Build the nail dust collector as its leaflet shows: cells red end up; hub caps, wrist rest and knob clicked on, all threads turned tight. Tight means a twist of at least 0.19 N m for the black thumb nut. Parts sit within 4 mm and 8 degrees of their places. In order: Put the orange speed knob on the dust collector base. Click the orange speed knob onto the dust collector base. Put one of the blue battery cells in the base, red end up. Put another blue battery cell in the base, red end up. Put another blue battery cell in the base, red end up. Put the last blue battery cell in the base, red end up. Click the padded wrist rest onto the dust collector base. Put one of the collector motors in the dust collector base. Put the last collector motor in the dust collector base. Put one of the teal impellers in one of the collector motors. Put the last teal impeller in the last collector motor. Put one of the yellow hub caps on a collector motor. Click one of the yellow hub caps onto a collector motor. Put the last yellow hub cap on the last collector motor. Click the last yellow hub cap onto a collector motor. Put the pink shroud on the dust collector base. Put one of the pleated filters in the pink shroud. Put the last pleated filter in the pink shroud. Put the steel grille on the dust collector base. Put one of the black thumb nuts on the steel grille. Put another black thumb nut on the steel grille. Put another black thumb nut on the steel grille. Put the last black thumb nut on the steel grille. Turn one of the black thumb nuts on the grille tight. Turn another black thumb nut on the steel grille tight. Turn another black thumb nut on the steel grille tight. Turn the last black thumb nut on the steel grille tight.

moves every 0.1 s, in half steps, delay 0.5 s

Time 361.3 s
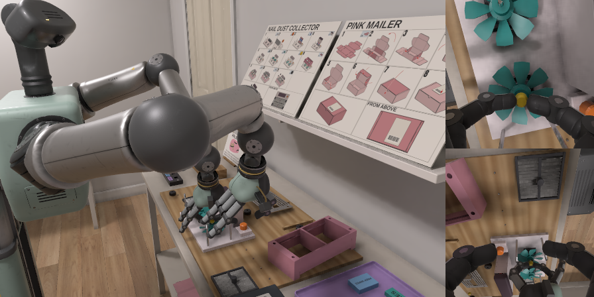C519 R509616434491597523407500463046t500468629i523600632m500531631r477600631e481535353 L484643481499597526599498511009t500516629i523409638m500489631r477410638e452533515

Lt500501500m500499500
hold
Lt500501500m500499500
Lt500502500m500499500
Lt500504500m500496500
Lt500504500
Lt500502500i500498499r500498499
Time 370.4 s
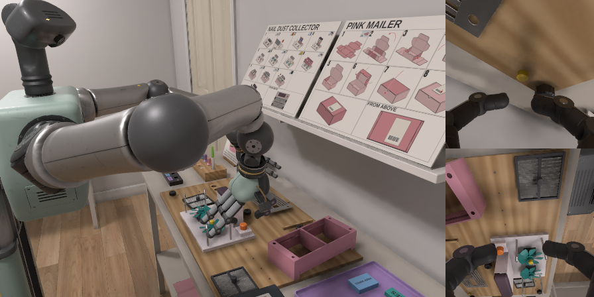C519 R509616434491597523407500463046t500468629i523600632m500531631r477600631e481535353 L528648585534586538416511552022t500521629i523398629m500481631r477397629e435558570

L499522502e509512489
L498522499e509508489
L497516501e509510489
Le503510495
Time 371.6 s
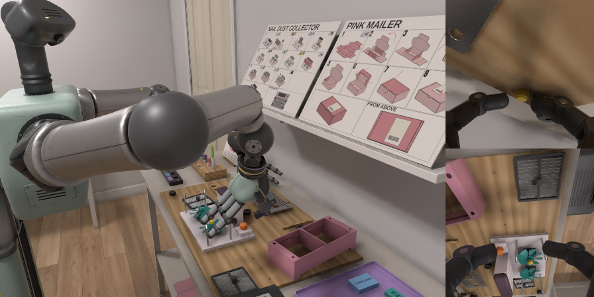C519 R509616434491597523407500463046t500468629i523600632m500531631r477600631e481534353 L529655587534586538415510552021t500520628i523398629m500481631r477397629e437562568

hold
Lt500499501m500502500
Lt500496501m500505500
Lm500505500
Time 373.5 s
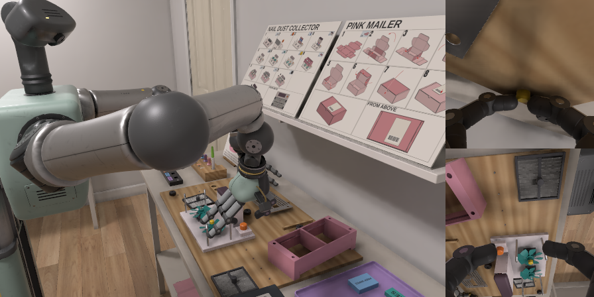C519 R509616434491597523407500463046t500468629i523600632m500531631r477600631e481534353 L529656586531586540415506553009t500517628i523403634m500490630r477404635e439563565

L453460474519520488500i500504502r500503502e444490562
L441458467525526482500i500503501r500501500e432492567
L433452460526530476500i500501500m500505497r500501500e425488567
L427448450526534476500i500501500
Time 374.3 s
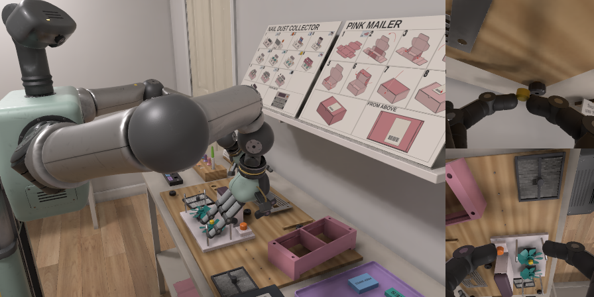C519 R509616434491597523407500463046t500468629i523600632m500531631r477600631e481535353 L519644580547575546425506566008t500516628i523416642m500490631r477415642e423557582

L489422393479522536500e531420463
L487424392481522540500
L478440389482526538500e535444456
L465464386485530533500e531448456
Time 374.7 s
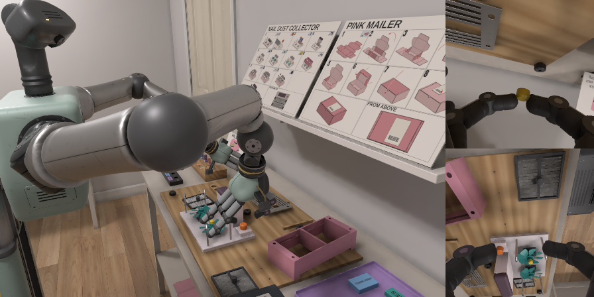C519 R509616434491597523407500463046t500468629i523600632m500531631r477600631e481535353 L506630565563568538444505583008t500516628i523417642m500490630r477417643e413549587

L450508396493534519500e520476475
L438550409498538503500e511514497
L430574421499538495500e508542510
L429580428498538492500e507560516
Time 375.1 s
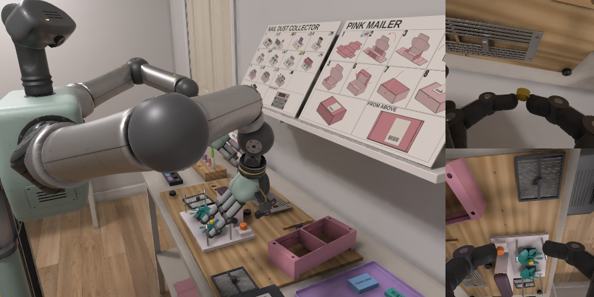C519 R509616434491597523407500463046t500468629i523600632m500531631r477600631e481535353 L504614542549585517459505591008t500516628i523417643m500490630r477418643e419534580

L430582430499536490500e510568515
L436574436499534490500e511566509
L452558451500526493500e509552505
L469544470498516496500e501538505
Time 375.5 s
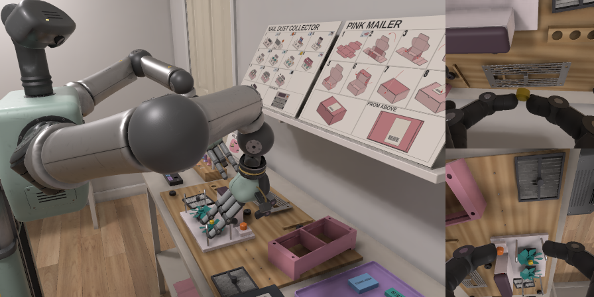C519 R509616434491597523407500463046t500468629i523600632m500531631r477600631e481535353 L492619520543590502483505598008t500516628i523417643m500490630r477418643e422534577

L486522489e501522503
L494508499500502500500
hold
hold
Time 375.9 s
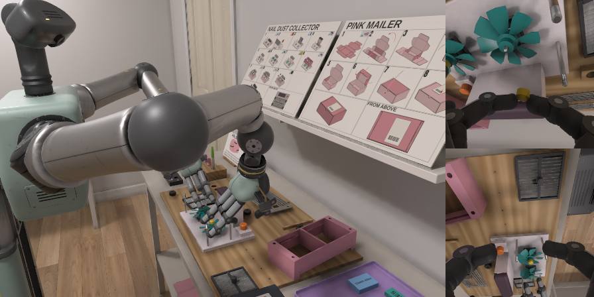C519 R509616434491597523407500463046t500468629i523600632m500531631r477600631e481535353 L479635506548587490510506599008t500516628i523417643m500490630r477418643e425547579

L497498501498500499500
L499498502497500498500
L500500500494500499500
L500502500494500499500
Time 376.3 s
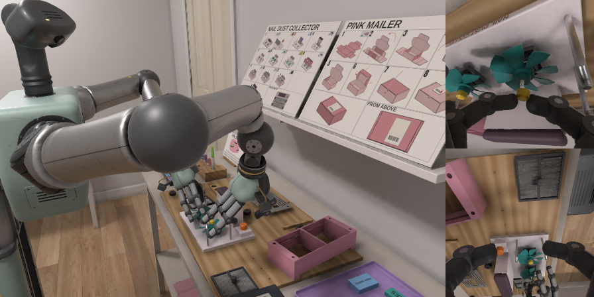C519 R509616434491597523407500463046t500468629i523600632m500531631r477600631e481535353 L476640503548587488514506599008t500516628i523417643m500490630r477418643e425550579

L499502502494500499500
L499502502492500498500
L498500499492500498500
L498500499492500498500
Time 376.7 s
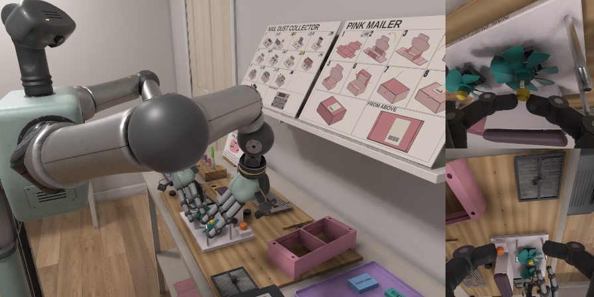C519 R509616434491597523407500463046t500468629i523600632m500531631r477600631e481535353 L476640503549586486514508599008t500516628i523417643m500490630r477418643e423551581

L500500500493500496500
L499504502
L497504501498500499500
L498504499497500501500
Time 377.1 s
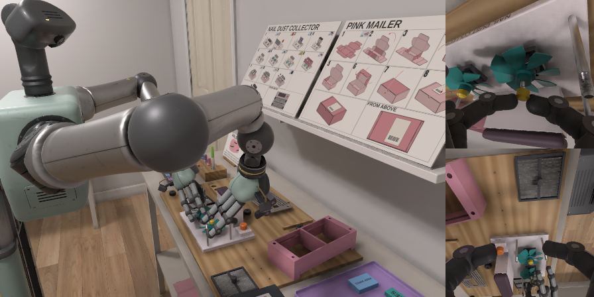C519 R509616434491597523407500463046t500468629i523600632m500531631r477600631e481535353 L477641503550585482514513598008t500516628i523417643m500490630r477418643e419554584

L498504499
L497506501
L497508501
L497506501
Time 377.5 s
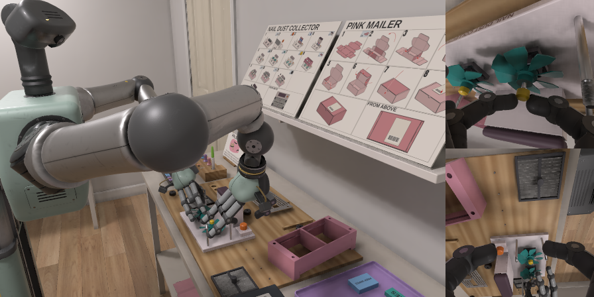C519 R509616434491597523407500463046t500468629i523600632m500531631r477600631e481535353 L477641503551583478515516598008t500516628i523417643m500490630r477418643e417556586

hold
L497498501
hold
hold
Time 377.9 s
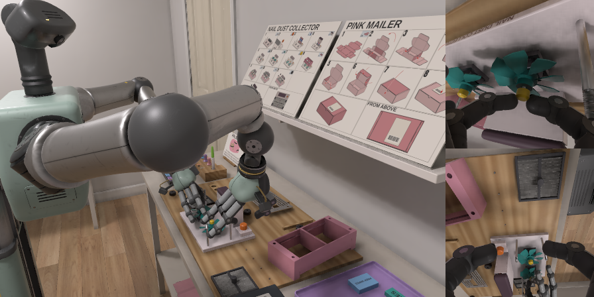C519 R509616434491597523407500463046t500468629i523600632m500531631r477600631e481535353 L477643502551583478515517597008t500516628i523417643m500490630r477418643e416558586

hold
hold
hold
Lt500498500m500504498
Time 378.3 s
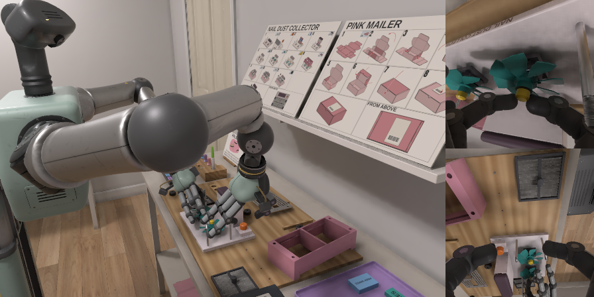C519 R509616434491597523407500463046t500468629i523600632m500531631r477600631e481535353 L477643502551583478515517597008t500516628i523417643m500490630r477418643e416558586

Lt500499500m500501500
Lt500501500m500499500
hold
Lt500502500
Lm500499500
Lt500504500m500497500
Lm500496500
Lt500502500
Lt500499500i500490494m500497500r500490494
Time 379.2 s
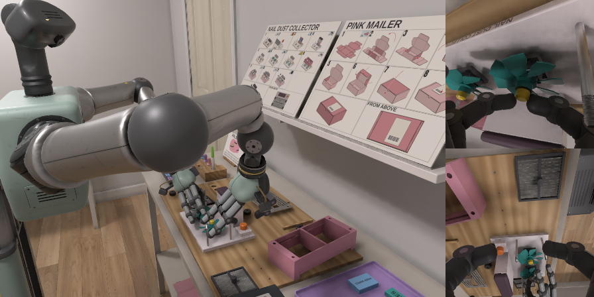C519 R509616434491597523407500463046t500468629i523600632m500531631r477600631e481535353 L477643502551583478515517597010t500517628i523417643m500489631r477418643e416558586

L497496501i500487492r500487492
L498488499502502504500i500487492r500487491
L498482499506502510500i500490493r500489492
L498486499509502517500i500492494r500491493
L498492499511502521500i500494495r500494496
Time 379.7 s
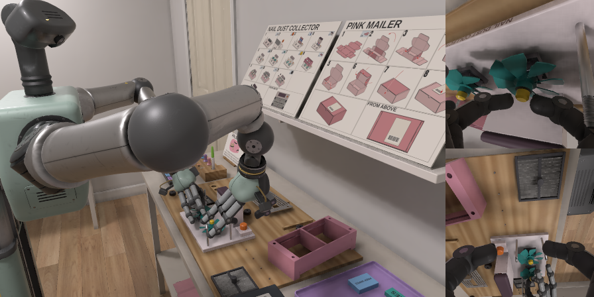C519 R509616434491597523407500463046t500468629i523600632m500531631r477600631e481535353 L477643502551583478515517597017t500520628i523417643m500485631r477418643e416558586

L497496501510502522500r500496497
L497496501510502522500i500498498
L497496501510502522500
L496496500510502522500
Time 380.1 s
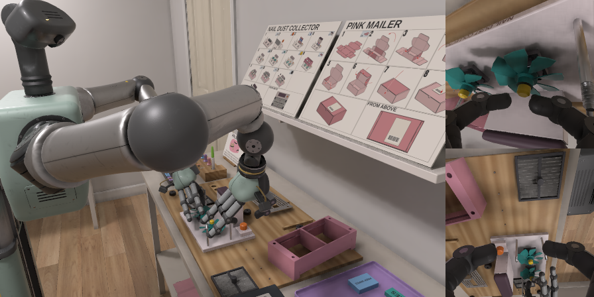C519 R509616434491597523407500463046t500468629i523600632m500531631r477600631e481535353 L477641503546586479515516598017t500518628i523403634m500484631r477403633e420553583

L497496501511502521500
L498498499513502522500
L497498498512502523500
L497496498510500522500e531480456
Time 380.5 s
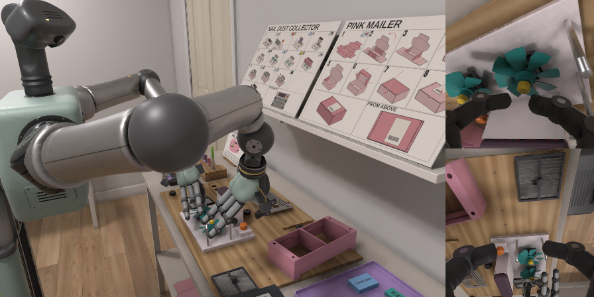C519 R509616434491597523407500463046t500468629i523600632m500531631r477600631e481535353 L476640503531594486515510598017t500518628i523398630m500484631r477397629e428548576

L497498501509500520500e527472455
L497498501509500517500e523470458
L497498501506500510500
hold
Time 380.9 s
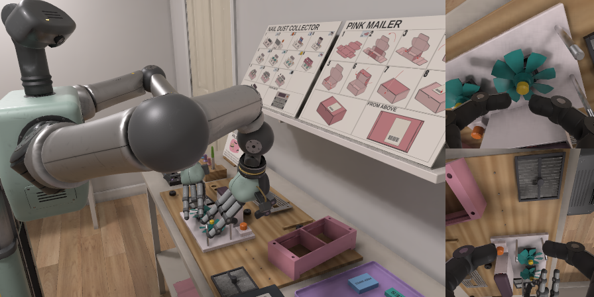C519 R509616434491597523407500463046t500468629i523600632m500531631r477600631e481535353 L476640503515599493515504599017t500518628i523398629m500484631r477397629e435544568

hold
hold
hold
Lm500501500
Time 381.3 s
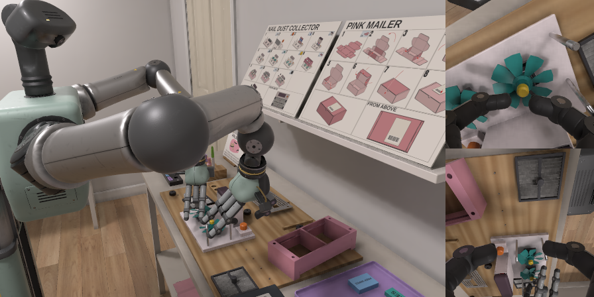C519 R509616434491597523407500463046t500468629i523600632m500531631r477600631e481535353 L475640502501600500515500599017t500518628i523398629m500484631r477397629e440539560

Lt500496501m500504500
Lt500495501m500505500
Lm500505500
Lt500496500m500505500
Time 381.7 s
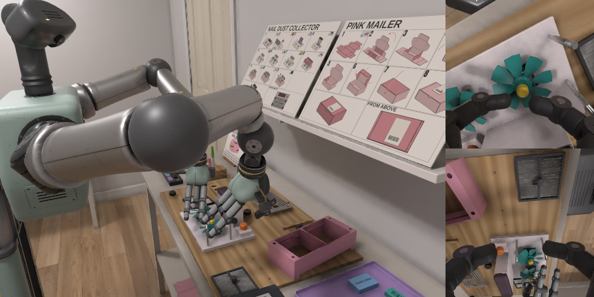C519 R509616434491597523407500463046t500468629i523600632m500531631r477600631e481535353 L475640503500600500515500599017t500518628i523398629m500484631r477397629e440539560

Lt500496500m500505500
Lt500496500m500505500
Lt500496500m500505500
Lt500496499
Lt500495499
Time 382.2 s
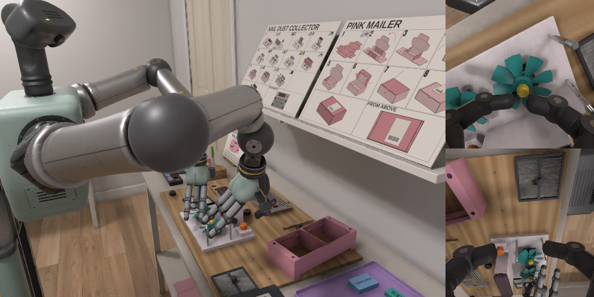C519 R509616434491597523407500463046t500468629i523600632m500531631r477600631e481535353 L475640503500600500515500599008t500514629i523398629m500488631r477397629e440539560

Lt500499499m500502499
Lt500497498i500502502m500506497r500502501
Lt500499498i500505504m500505497r500504503
L497502501i500506505r500505504
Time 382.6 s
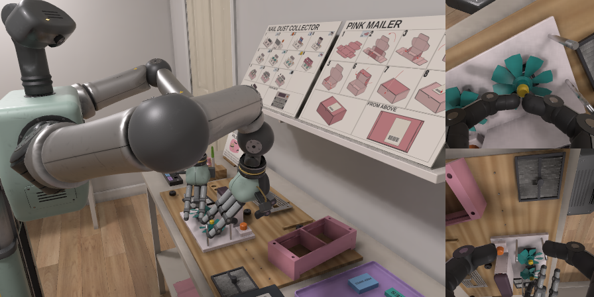C519 R509616434491597523407500463046t500468629i523600632m500531631r477600631e481535353 L475640503500600500515500599000t500511630i523398629m500494631r477397629e440539560

L497510501t500498499i500506505r500506505
L499512502t500498499i500505504
Li500506504r500506505
hold
Lt500496498m500506497r500503502
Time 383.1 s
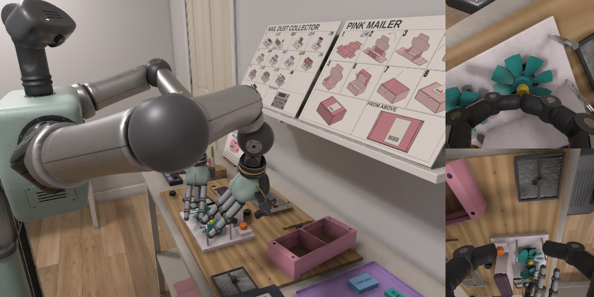C519 R509616434491597523407500463046t500468629i523600632m500531631r477600631e481535353 L475640503500600500515500599000t500509629i523401632m500495631r477401632e440539560

Lt500495497i500506504m500509495r500502502
L496504502i500506504r500503502
L496510502i500507504m500508495r500505503
L497514501i500507504
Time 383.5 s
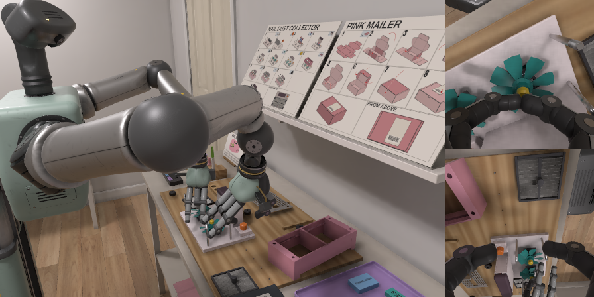C519 R509616434491597523407500463046t500468629i523600632m500531631r477600631e481535353 L476642503500600500515500599000t500509629i523408637m500495630r477407637e440540560

L496518502i500507503r500504503
L496520502i500506503r500505503
L495522501r500504502
L495522501m500508498r500500499
